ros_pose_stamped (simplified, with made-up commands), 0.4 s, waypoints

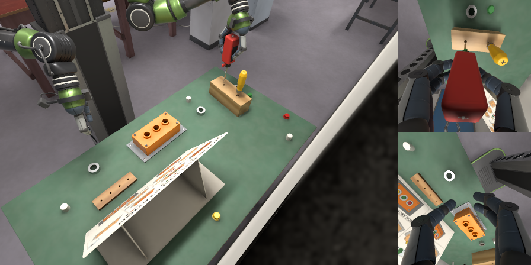R 235 -202 1027, 0 0 -100, -90 43 0, 32, tips 0 -25 146, 12 24 147, -12 24 146. L 347 363 1086, -3 -17 -98, 99 -13 -1, 35, tips 0 26 144, 12 -26 146, -12 -26 146. Base. Camera 778 -320 1604, -38 48 -79, 73 68 6
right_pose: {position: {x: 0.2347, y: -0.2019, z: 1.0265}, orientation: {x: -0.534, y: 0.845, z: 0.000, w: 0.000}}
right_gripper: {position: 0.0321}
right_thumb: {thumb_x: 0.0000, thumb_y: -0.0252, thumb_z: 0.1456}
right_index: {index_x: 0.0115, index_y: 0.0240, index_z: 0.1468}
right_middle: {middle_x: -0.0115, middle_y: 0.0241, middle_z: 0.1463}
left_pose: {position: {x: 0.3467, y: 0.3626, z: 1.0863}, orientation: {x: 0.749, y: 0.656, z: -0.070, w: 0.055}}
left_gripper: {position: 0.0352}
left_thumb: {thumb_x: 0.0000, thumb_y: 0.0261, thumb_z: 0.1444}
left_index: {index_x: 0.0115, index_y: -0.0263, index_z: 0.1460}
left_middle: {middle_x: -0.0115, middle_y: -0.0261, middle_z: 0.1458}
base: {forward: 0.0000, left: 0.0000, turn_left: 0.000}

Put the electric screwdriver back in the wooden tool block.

right_pose: {position: {x: 0.2346, y: -0.2021, z: 1.0265}, orientation: {x: -0.534, y: 0.845, z: 0.000, w: 0.000}}
right_gripper: {position: 0.0322}
right_thumb: {thumb_x: 0.0000, thumb_y: -0.0253, thumb_z: 0.1455}
right_index: {index_x: 0.0115, index_y: 0.0241, index_z: 0.1468}
right_middle: {middle_x: -0.0115, middle_y: 0.0242, middle_z: 0.1463}
left_pose: {position: {x: 0.3465, y: 0.3644, z: 1.0759}, orientation: {x: 0.747, y: 0.660, z: -0.066, w: 0.055}}
left_gripper: {position: 0.0205}
left_thumb: {thumb_x: 0.0000, thumb_y: -0.0073, thumb_z: 0.1296}
left_index: {index_x: 0.0115, index_y: 0.0045, index_z: 0.1331}
left_middle: {middle_x: -0.0115, middle_y: 0.0030, middle_z: 0.1343}
base: {forward: 0.0001, left: 0.0001, turn_left: 0.000}
